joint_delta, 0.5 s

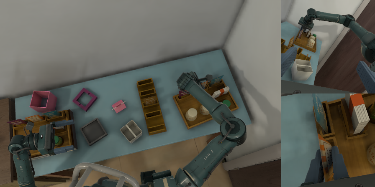R joints 105 63 -123 88 -114 79 113, 499 -519 81, 11 -52 -85, -99 -14 -4, 15. L joints 22 30 0 123 -65 78 -19, 356 104 288, -3 -100 -7, -95 1 32, 110. Torso joints 398. Base. Camera 89 -195 1236, 36 -1 -93, -23 -97 -7

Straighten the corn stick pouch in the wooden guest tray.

R497504500503495493506499 B500500500
